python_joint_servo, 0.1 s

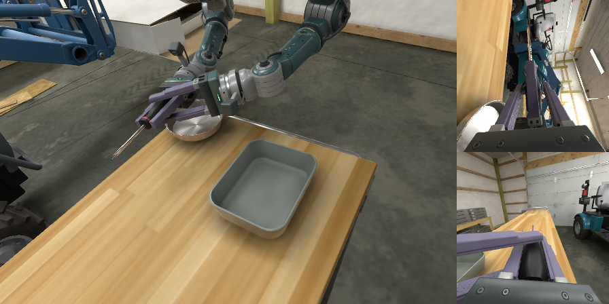R joints -5 -9 -43 76 -134 -16 -45, 360 128 1080, 85 53 -3, 52 -84 -16, 30. L joints -31 -9 12 115 -97 45 -4, 324 108 1082, 85 -50 -16, 11 -12 99, 43. Torso joints 767. Camera 419 609 1395, -30 -66 -69, -84 53 -14
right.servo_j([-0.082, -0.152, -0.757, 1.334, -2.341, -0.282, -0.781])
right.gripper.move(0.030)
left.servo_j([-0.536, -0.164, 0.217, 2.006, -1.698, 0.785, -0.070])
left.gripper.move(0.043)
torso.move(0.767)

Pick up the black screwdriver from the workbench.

right.servo_j([-0.081, -0.152, -0.758, 1.335, -2.341, -0.281, -0.781])
right.gripper.move(0.000)
left.servo_j([-0.537, -0.164, 0.217, 2.005, -1.697, 0.786, -0.069])
left.gripper.move(0.048)
